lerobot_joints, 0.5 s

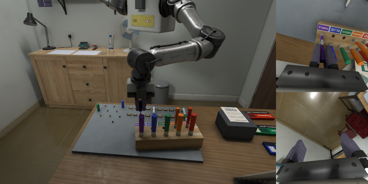R joints 119 46 -106 85 109 -97 37, 565 -312 1305, 0 0 -100, 0 100 0, 94. L joints 49 53 -53 79 67 -88 66, 553 443 958, 0 0 -100, -74 67 0, 13. Torso joints 443. Camera 911 791 1279, -62 -63 -47, -71 70 0
{"right_j1.pos": 119.0, "right_j2.pos": 46.0, "right_j3.pos": -106.4, "right_j4.pos": 84.8, "right_j5.pos": 109.2, "right_j6.pos": -96.8, "right_j7.pos": 37.0, "right_grip.pos": 100, "left_j1.pos": 49.2, "left_j2.pos": 53.4, "left_j3.pos": -53.3, "left_j4.pos": 79.5, "left_j5.pos": 67.2, "left_j6.pos": -87.8, "left_j7.pos": 66.5, "left_grip.pos": 14, "t1.pos": 442.7}

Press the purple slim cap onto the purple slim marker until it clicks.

{"right_j1.pos": 119.0, "right_j2.pos": 46.0, "right_j3.pos": -106.4, "right_j4.pos": 84.8, "right_j5.pos": 109.2, "right_j6.pos": -96.8, "right_j7.pos": 37.0, "right_grip.pos": 100, "left_j1.pos": 46.9, "left_j2.pos": 51.8, "left_j3.pos": -53.8, "left_j4.pos": 76.3, "left_j5.pos": 65.7, "left_j6.pos": -84.3, "left_j7.pos": 65.1, "left_grip.pos": 9, "t1.pos": 442.7}
